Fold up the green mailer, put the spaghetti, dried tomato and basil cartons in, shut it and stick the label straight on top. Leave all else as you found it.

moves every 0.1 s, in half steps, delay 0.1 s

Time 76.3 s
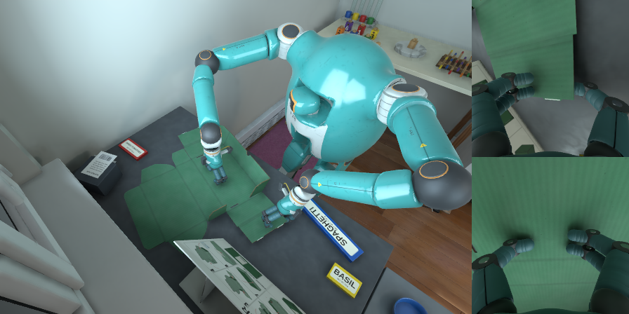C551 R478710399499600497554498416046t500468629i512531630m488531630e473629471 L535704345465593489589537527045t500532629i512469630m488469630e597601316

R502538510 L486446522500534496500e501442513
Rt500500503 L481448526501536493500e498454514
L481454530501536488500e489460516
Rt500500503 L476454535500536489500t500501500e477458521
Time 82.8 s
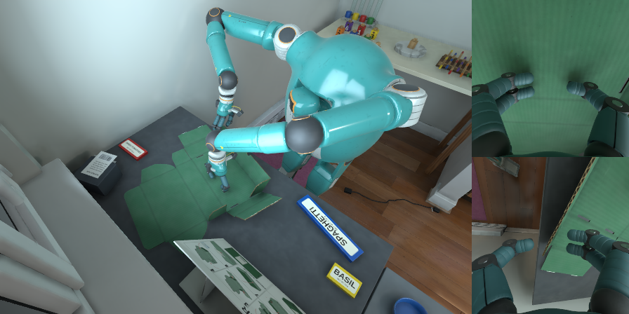C551 R486698455489598486450483415046t500468629i512531631m488531631e480614531 L483708388497600499555501416046t500532630i512469630m488469630e543612361

hold
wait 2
L503500501
hold
L503500501
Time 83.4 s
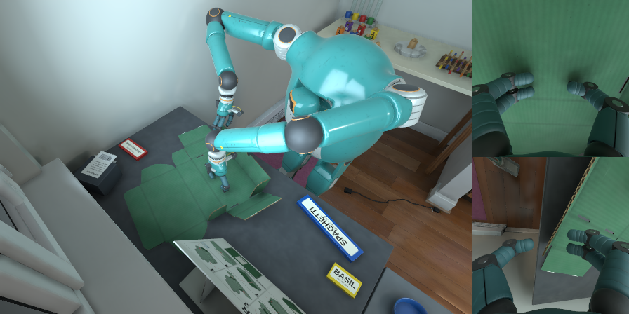C551 R486698455489598486451483415046t500468629i512531631m488531631e480614530 L483708389498600499555501416046t500532630i512469630m488469630e543613361

hold
hold
hold
L500504500
L500510500
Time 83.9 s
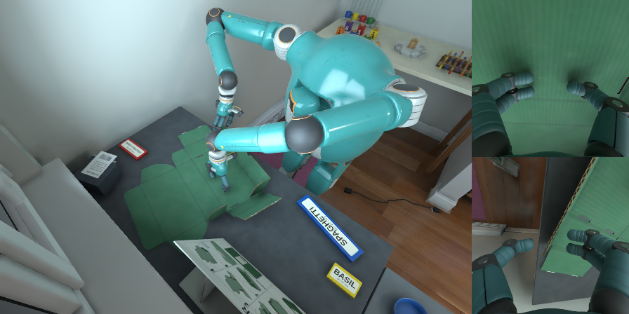C551 R486698455489598486451483415046t500468629i512531631m488531631e480614530 L484708389497600499555501416046t500532630i512469630m488469630e543612361

L498514501
L498516501
L500516500
L500520500i500499501m500499501
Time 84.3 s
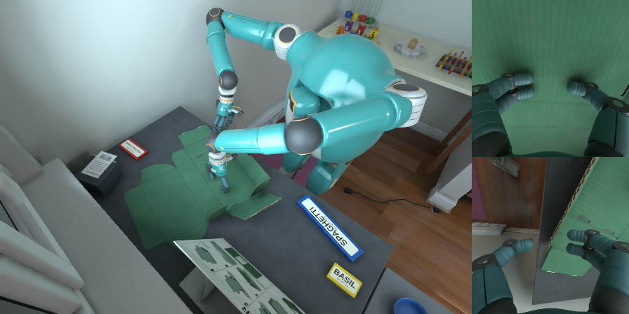C551 R487698455489598486451483415046t500468629i512531631m488531631e480614530 L483709389497600499555501416045t500533629i512470629m488470630e542614361

L500526500500500500500t500499501i500499502
L500530500
L501530497t500498502i500498503
L501530497m500498503
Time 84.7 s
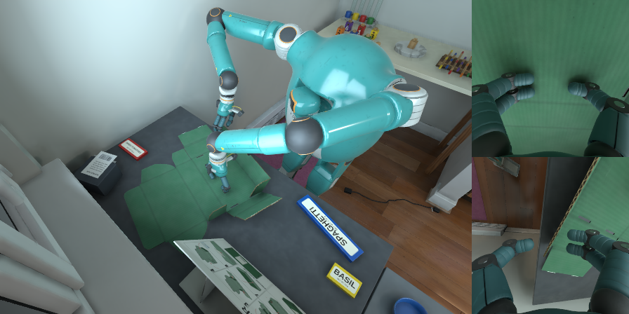C551 R487699455489598486451483415046t500468629i512531631m488531631e480614530 L483710389497600499555501416046t500533628i512470628m488470629e543614361

Lt500497503i500497504
Lm500497503
Lt500497504i500497505m500497504
R491508495e497498493 L499532498t500497504
R484524488 L500534500t500497504i500496505m500497504
R477536482 Li500496505
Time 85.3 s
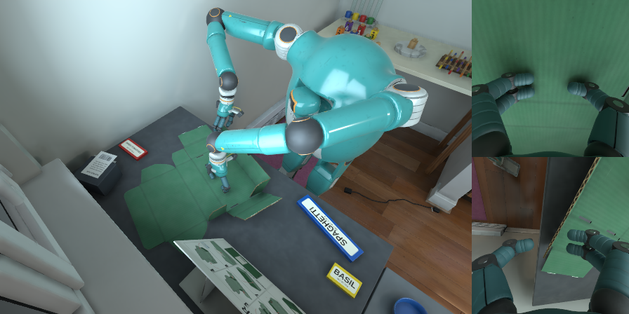C551 R486700454489598487451483415046t500468629i512531631m488531631e480614530 L483709389497600499555501416046t500533629i512470629m488470630e543615361

R475542483
R476530485501492502500 Lt500496504m500496504
R483508486502478504500 L499534498i500495505
R485492487502468505500
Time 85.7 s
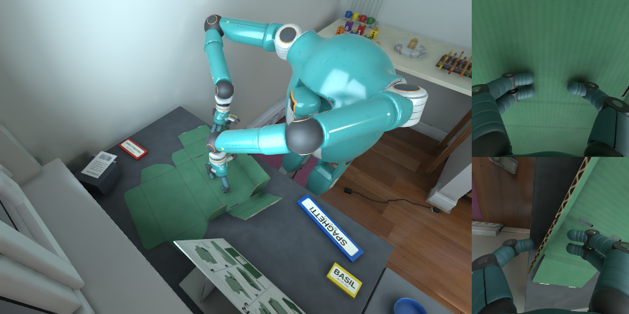C551 R482707451489598487454483413046t500468629i512531631m488531631e478619526 L483709389497600499555501416045t500533629i512470630m488470630e543614361

R485490487504466505500 L500532500i500495505m500496504
R485490487504466505500 Li500495505
R487490486502464504500 Lm500496503
R492490486501464502500
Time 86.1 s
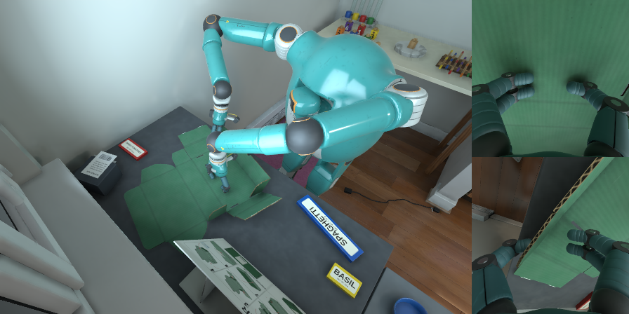C551 R480705449489598487479484404047t500468629i512531631m488531631e477618524 L483709389497600499555501416045t500532630i512469630m488469631e543614361

R492492486501464502500
R493492484501464502500t500501500 Li500494505
R493492484501466502500 Lm500495503
R495490483500466500500
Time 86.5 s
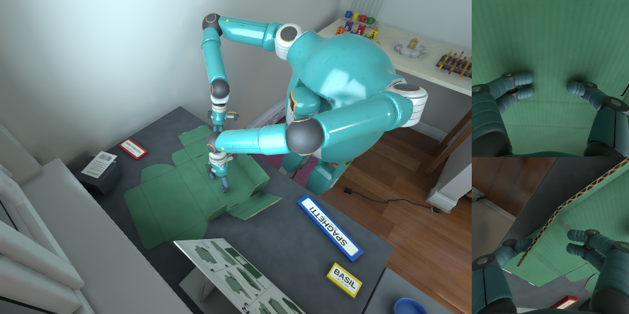C551 R480703446491598484505485401047t500467629i512531631m488531631e476616523 L483709389497600499555501416045t500532630i512469630m488469631e543614361

R496490480501464497500e494486487 Lt500498503
R496490476501464497500t500502500
R496490471500466496500
R500490465501468493500 Lm500495502
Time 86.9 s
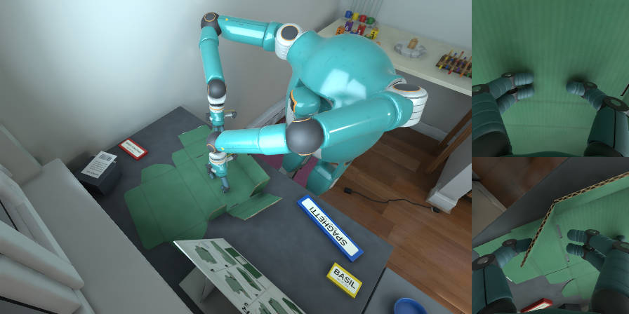C551 R480700441496599483531485406047t500467630i512531631m488531631e475614520 L484709389497600500555501416045t500531630i512469631m488469631e543614361

R503490457501470488500 Li500494504
R512492449504478485500 Lt500499502
R519496445508490483500
R528502446513500485500 Li500493504
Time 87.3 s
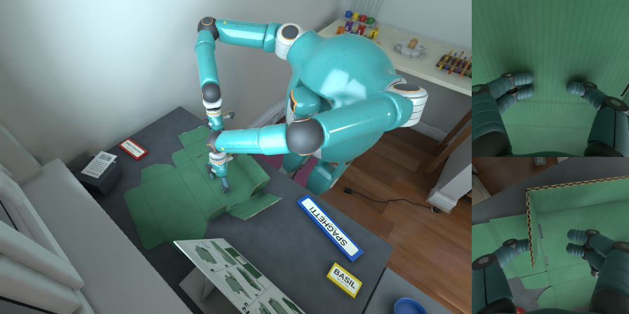C551 R482698432508599486546483413046t500468630i512531631m488531631e473615512 L484709389497600499555501416045t500531630i512469630m488469631e543614361

R535510451518508487500
R544518461520512491500
R549524472517514495500e497516434
R539522485512512497500e499510454 Lt500500503
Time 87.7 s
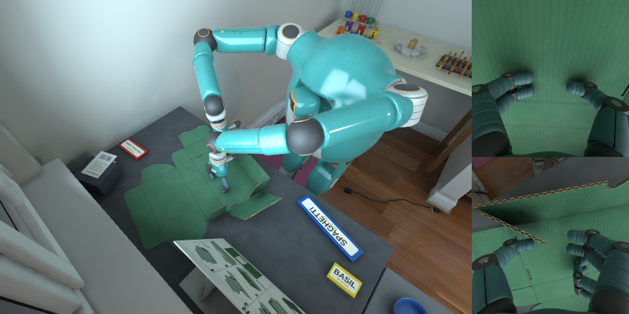C551 R492700423516599497540491409046t500468630i512531631m488531631e470620496 L484709389497600500555501416045t500531629i512469630m488469631e543614361

R517512495
R492500501499500498500
R466490508494492501500 L498534501i500493505
R452484515488488503500
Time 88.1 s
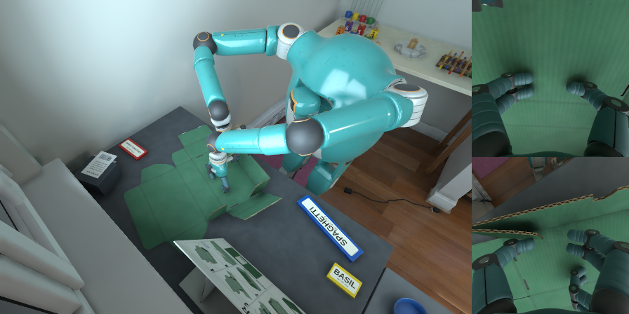C551 R494701422517599499537493407045t500469629i512531631m488531631e470621490 L484709389497600500555501416045t500531630i512469630m488469631e543614361

R451484522484488503500t500499500
R455488531483488505500 Lt500501503
R461494539484490509500
R467500543486496513500
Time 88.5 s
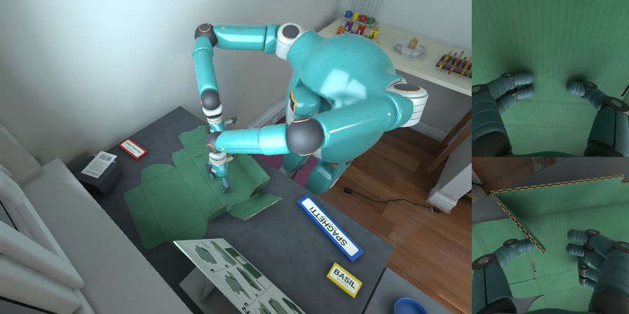C551 R485698428513599490546485412046t500468629i512531631m488531631e470618502 L483709389497600500555501416045t500531629i512469630m488469631e543614361

R472504545489504516500
R479506538494506511500 Li500492505
R488504518
hold
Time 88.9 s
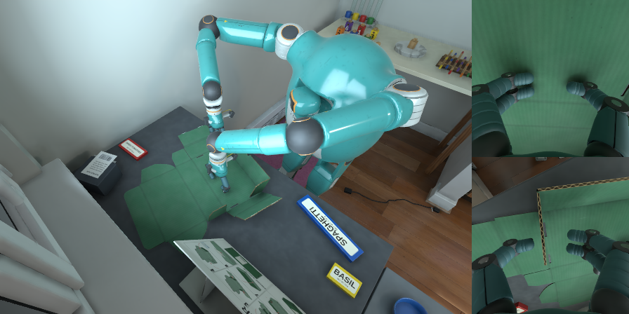C551 R480698436504598483546483413046t500468629i512531631m488531631e473615515 L483709389497600500555501416045t500532629i512469630m488469631e543614361

hold
R497504497500500500500
Lt500501502
R473506494501498497500 Li500491505
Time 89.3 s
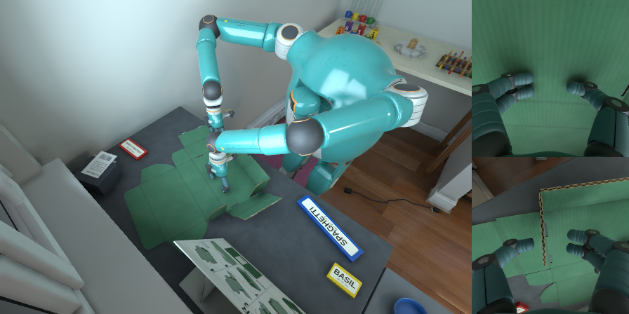C551 R480698436503598483546483413046t500468629i512531631m488531631e474615515 L483709389497600500555501416045t500532629i512469630m488469631e543614361

R432512489503492497500 L500534500
R403516484502490495500e493506475 Lt500502503m500494502
R395520481e492512466
R396522478499496498500e489520461 L500536500
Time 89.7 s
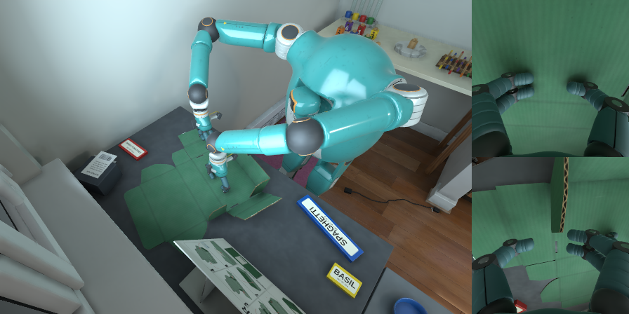C551 R466700434507599484550483415046t500468629i512531631m488531631e473616512 L483709389497600500555502416045t500532629i512469630m488469630e543614361

R399526479501496497500
R402524480
R407522482500498500500 Li500490506m500495503
R432518489
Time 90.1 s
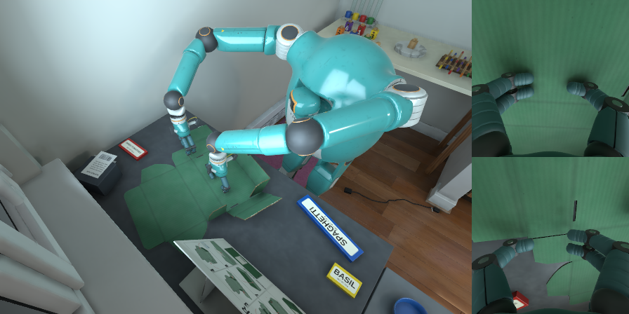C551 R446705430509598485551482416046t500468629i512531631m488531631e471621503 L483709389497600500555502416046t500532629i512470630m488469630e543614360

R465510496
Li500489506
hold
Lt500501504
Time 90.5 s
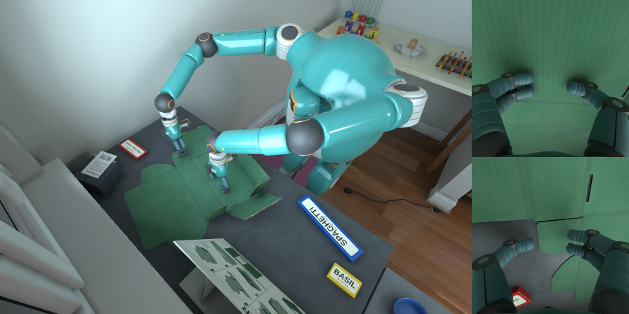C551 R440706429509598485552482416046t500468629i512531631m488531631e470625498 L483709389497600500555502416045t500532629i512470630m488469630e543614360

hold
R495504498
R492506497 Lt500502504i500488506
R491506495 Lm500495503
hold
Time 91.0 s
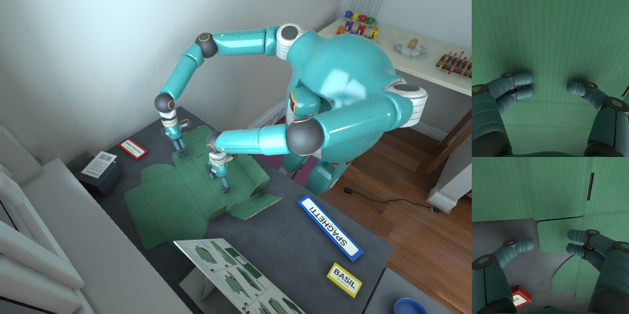C551 R439706429508598485552482416046t500468629i512531631m488531631e470625497 L483709389497600500555502416045t500532629i512469630m488469630e543614361

hold
hold
R499510498503500501500
R501516497506500504500
R500518496507500506500 Li500487506
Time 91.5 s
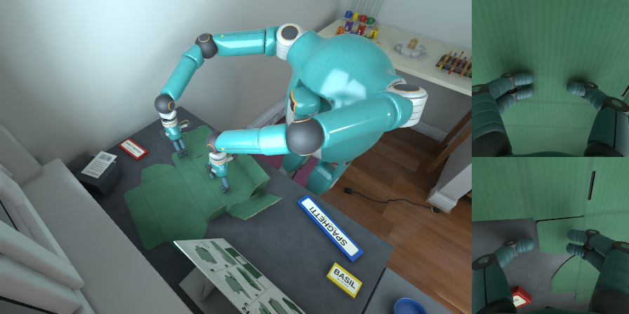C551 R439707429508599486552484416046t500468629i512531631m488531631e470625497 L483709389497600500555502416045t500532629i512469630m488469630e543614361

R500516496506500504500
R504512494 Lm500496504
R504508489 Li500487507
R503504488502500499500
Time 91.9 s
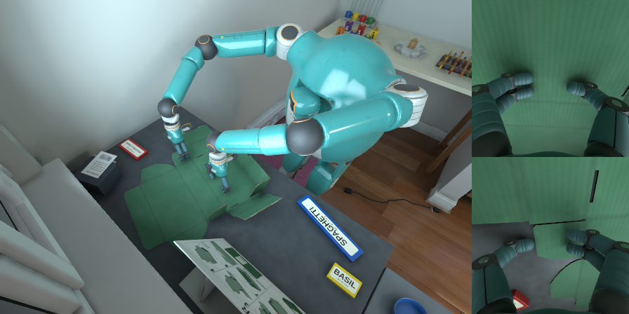C551 R440709428505599489552488416046t500468629i512531631m488531631e470626495 L483709389497600500555502416045t500532629i512469630m488469631e543614361

R503504488 L500536500t500502504
R502504490
R501502493 Li500486506
R499502494t500504500 Lm500495503
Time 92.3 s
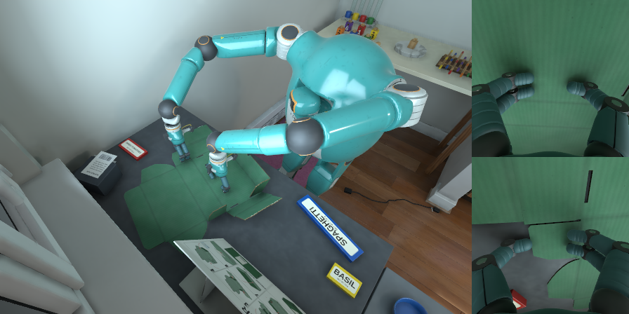C551 R441709426505599490552489415049t500465630i512531631m488531631e470626493 L483709389496600500555502416045t500532630i512470631m488469631e543614360

R499500494t500505499
Li500485506
R499498494t500506498
R499494494t500507498
R499490494
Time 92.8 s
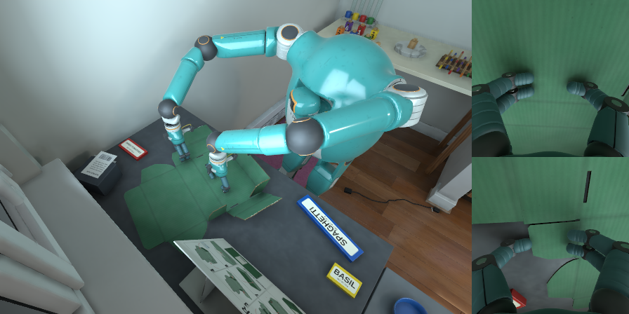C551 R441709426505599490552489415049t500465630i512531631m488531631e470625493 L483709389497600500555502416045t500532630i512470631m488469631e543614360

R500484491503500501500t500507498e500482496
R504480489505500502500t500508498e500478489 Li500484505m500495502
R506478484509498505500
R507480482512498508500t500508497
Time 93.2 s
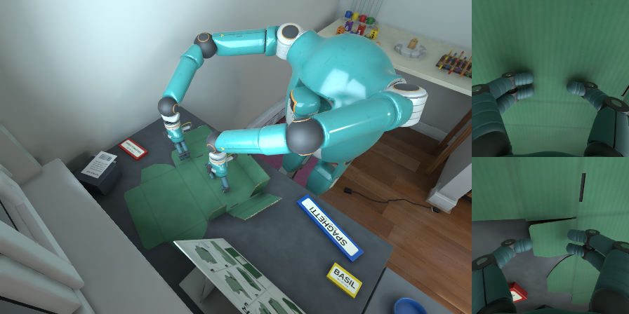C551 R441705426504600492552492415048t500466630i512531631m488531631e470622493 L483709389497600500555502416045t500532630i512470631m488469631e543614361

R510478478515500509500
R512482477514500507500t500508497 Lm500496502
R503498488503498501500
R495516502490498493500
